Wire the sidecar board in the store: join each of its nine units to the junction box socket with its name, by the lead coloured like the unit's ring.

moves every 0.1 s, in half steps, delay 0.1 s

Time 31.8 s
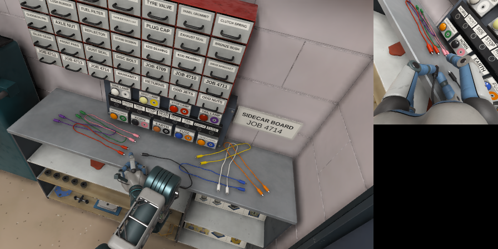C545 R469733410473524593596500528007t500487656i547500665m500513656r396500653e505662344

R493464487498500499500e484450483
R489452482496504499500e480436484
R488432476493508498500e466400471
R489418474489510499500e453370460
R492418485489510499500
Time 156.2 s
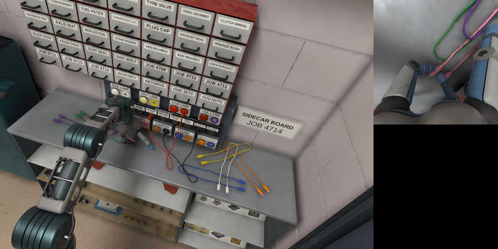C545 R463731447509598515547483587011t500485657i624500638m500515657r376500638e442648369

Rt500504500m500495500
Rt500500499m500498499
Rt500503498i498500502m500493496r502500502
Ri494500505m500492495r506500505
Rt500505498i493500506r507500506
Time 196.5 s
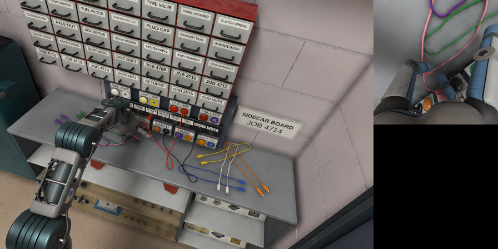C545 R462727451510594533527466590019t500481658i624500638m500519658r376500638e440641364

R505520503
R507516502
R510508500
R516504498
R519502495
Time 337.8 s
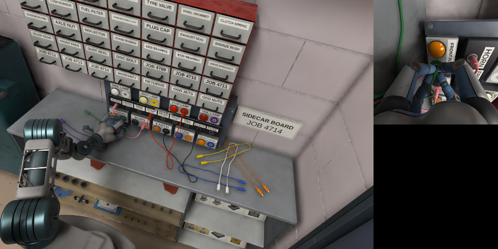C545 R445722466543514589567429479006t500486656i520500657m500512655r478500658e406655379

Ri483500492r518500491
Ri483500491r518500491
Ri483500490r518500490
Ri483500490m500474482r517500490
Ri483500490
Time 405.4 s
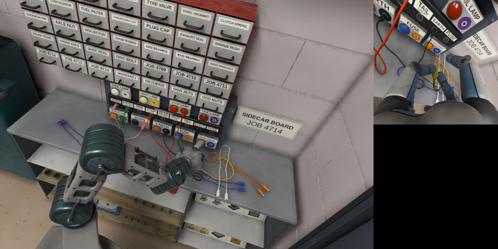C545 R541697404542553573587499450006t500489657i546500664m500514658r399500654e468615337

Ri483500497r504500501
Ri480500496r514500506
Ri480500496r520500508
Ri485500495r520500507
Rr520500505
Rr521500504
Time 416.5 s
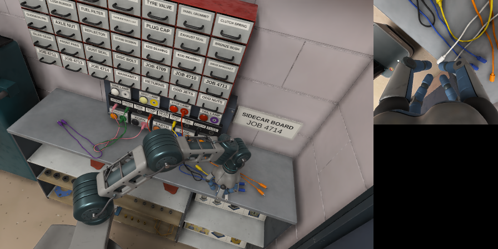C545 R567717377499600500596501470033t500474657i523500658m500526658r477500658e502631353

R509522510500496500500t500505500m500495500r413500476
R509526510500494498500t500505500m500496500
R511526510500494498500t500503499m500495498r486500489
R511528512500494500500t500512494i501500500m500481491r501500500
R509526510500494500500t500505498i501500499m500493497r499500499
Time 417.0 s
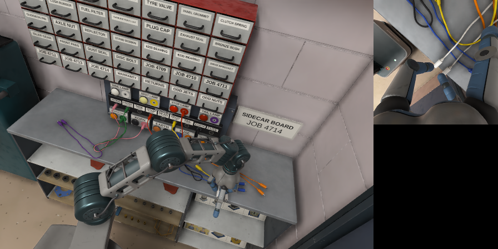C545 R569723379500600500597500475017t500482657i623500639m500518656r377500639e506635355

R506522507t500510495i495500504m500485492r504500503
R503520503500496500500t500494503i502500498m500508504r497500498
R502520501500496500500t500501500i499500500m500498500r501500501
R500518500t500493504i504500497m500510506r497500497
R500518500500498500500t500501500i500500501m500499500r501500501
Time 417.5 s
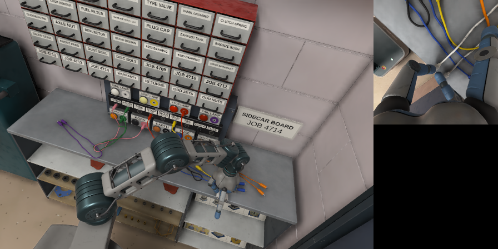C545 R571728381500600500598500479005t500486655i622500640m500510653r378500640e508637356

R500516500500498500500t500496503i502500498m500507504r498500498
R500516500500498500500
R500512500t500497502m500506503
Rt500497501r499500499
Rm500504501
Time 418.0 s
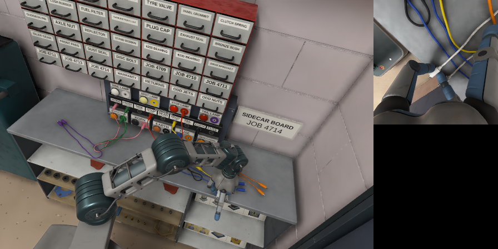C545 R571731381500600500598500481011t500485657i624500639m500515657r377500638e509638357

Rt500497501
Rm500503502
Rt500503501m500498501
hold
Rm500496501
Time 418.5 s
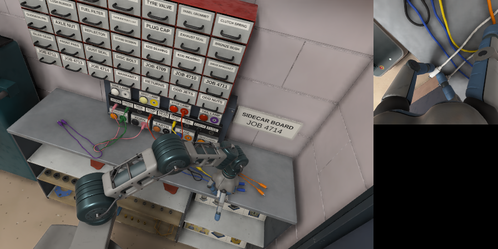C545 R571731381500600500598500481012t500484657i624500638m500515657r376500638e509639357

Rt500501499m500498499
Rt500505497i499500501m500492495r502500502
Rt500510494i495500504m500486491r505500505
Rt500511494i493500506m500483490r507500506
Ri493500506r507500505
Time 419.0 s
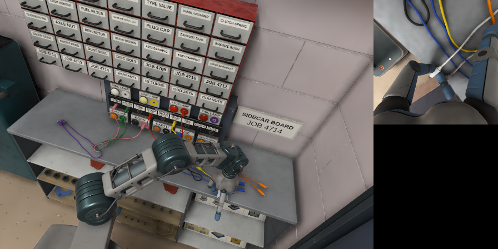C545 R571731381500600500598500481008t500486656i621500641m500513656r379500641e509639357

Ri493500505r507500505
Ri493500505r507500505
Ri493500505r507500505
Ri493500505r507500505
Ri493500505r507500505
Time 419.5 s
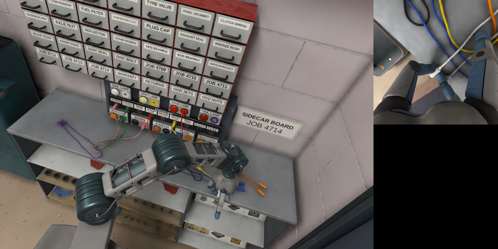C545 R571732381500600500598500481007t500487656i612500648m500513656r388500648e509639357

R498500499i493500504r507500504
R498486499500498500500i496500502r507500504
R498478500500490500500
R500476502500480500500i497500502r505500502
R500482502500464500500i496500502r504500502
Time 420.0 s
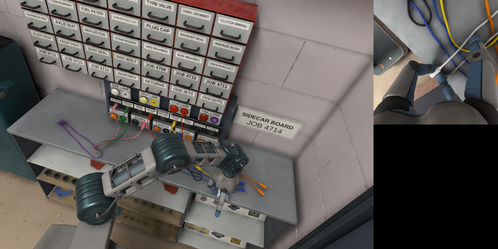C545 R570729381500600500599500484007t500487656i604500653m500513656r398500654e508637356

R499486502500448500500
R495486505500438500500
R498486507500432500500e494498501
R497488505500430500500i498500501r501500500
R495490505498430500500
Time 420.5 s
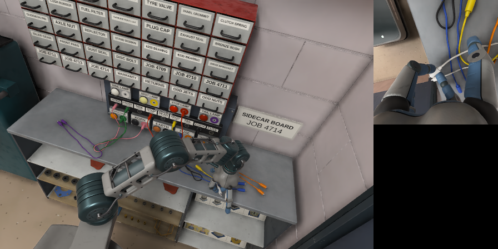C545 R570725382500600500593500538007t500487656i600500655m500513656r402500656e507635356

R491492506500430500500
R489494507500430500500
R485498508500430500500
R482502511500430500500
R480504511500430500500
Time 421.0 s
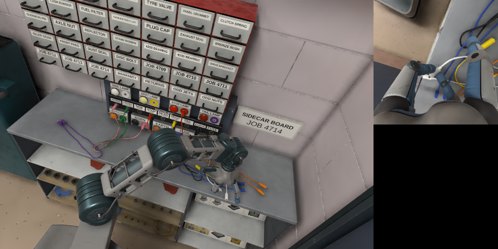C545 R568723384500600500556500583007t500487656i598500656m500513656r403500656e505633357

R482504511500430500500
R480504511498430500500e485500508
R480504511498430500500e481500507
R480504511500432500500
R482504509500438500500
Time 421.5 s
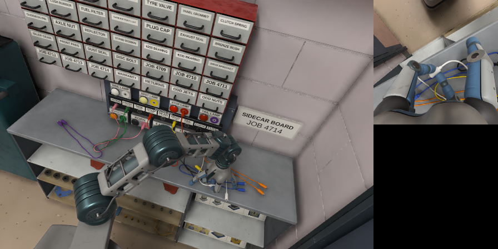C545 R562724386500600500494500600007t500487656i598500656m500513656r403500656e502632358

R483506508500446500500
R487506507500458500500
R492512500500472500500
R494522493500486500500
R496526491500494500500
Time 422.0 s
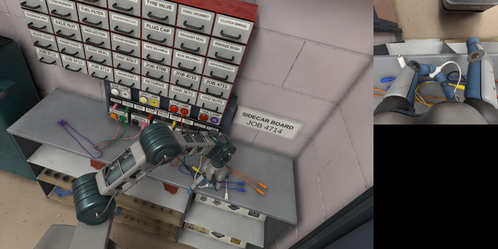C545 R559726388500600500451500587007t500487656i598500656m500513656r403500656e500631359

R498524492
R499514496
hold
R500502500
hold
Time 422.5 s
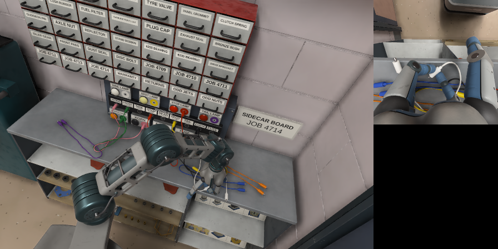C545 R558731387500600500449500586007t500487656i598500656m500513656r403500656e501632359

hold
R498498499506500490500t500507497i499500500m500488494
R495500497514500474500t500506497m500490495
R493498496520500464500t500504498m500492496
R493500496523500461500m500494497
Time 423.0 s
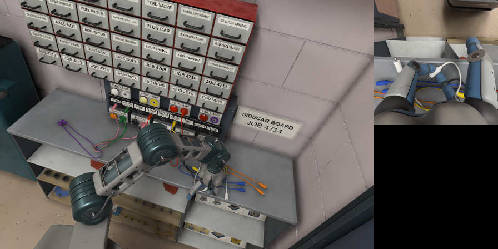C545 R558731386509600505449500586008t500486656i597500656m500513656r403500656e496629357

R495500497523500461500t500503499i502500499r498500499
R493500498521500462500i505500498m500495498r496500498
R493502498521500462500t500503499i506500497m500496498r494500497
R495504495523500461500i507500496r493500497e465504474
R495506497523500461500t500502499i506500497r493500497
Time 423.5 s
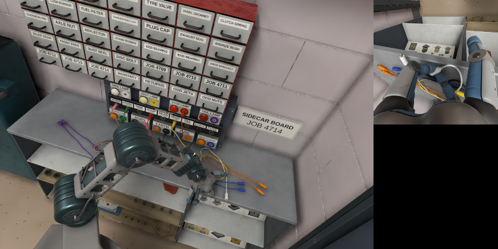C545 R557731386542587525449500586008t500486657i601500654m500513656r400500654e482624350

R495508497521500462500i505500497r495500497
R498508499521500462500i504500498m500497499r496500498
R498510499523500461500i503500498r497500498
R498512499523500461500i503500498
R498514499523500461500r498500499
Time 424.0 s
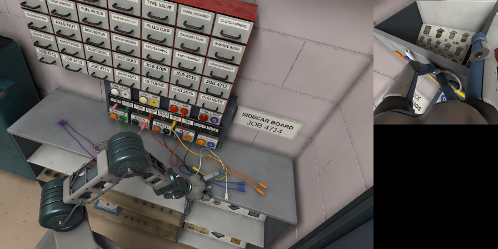C545 R557732386568560541448500586008t500486657i608500650m500513656r391500650e480630345

R498516499521500462500
R498518500521500462500i501500499r499500499
R500516498518500471500r496500497
hold
Rt500502499i501500500r499500499
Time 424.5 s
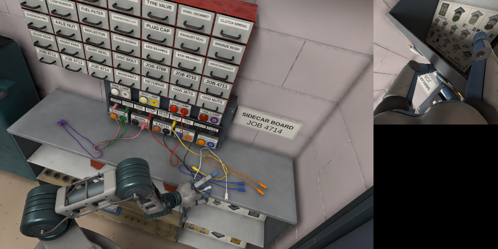C545 R556733386583526549449500586010t500486657i610500649m500515657r389500649e485650338

hold
hold
Rt500505498i501500499m500491496
Rt500514492m500477486
Rt500524484i499500500m500463472r503500502
Rt500529479i494500504m500457463r506500504
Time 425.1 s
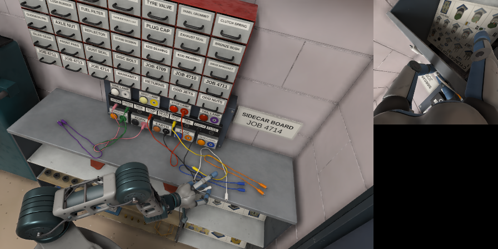C545 R557733385584524550449500586007t500487656i612500648m500514657r388500648e484652338

Ri493500505r507500505
Ri493500504r507500504
Rt500526483i494500503r506500503
Rr502500500
Rr513500506
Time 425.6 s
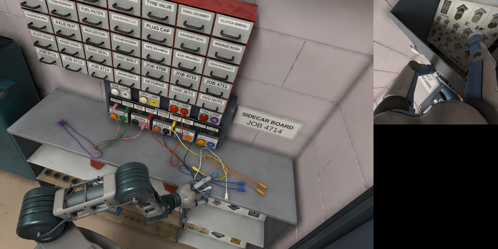C545 R557733385584524550449500586007t500488655i603500653m500514657r397500653e484652338

Rr520500508
Rr520500508
Rr520500506
Rr521500505
Rr521500504
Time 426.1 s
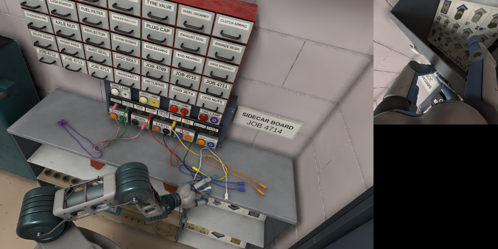C545 R557733385584524550449500586007t500488655i602500654m500514657r420500662e485652338

Rr521500503
Rr521500501
hold
hold
R498496500
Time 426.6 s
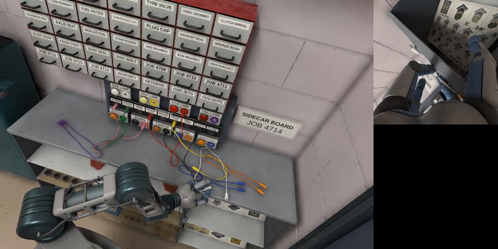C545 R557733385584524550449500586007t500488655i602500654m500514657r449500665e485652338

R497482497
R498466490498498500500
R496458484499498502500
R497440478497496505500
R494424475494494508500
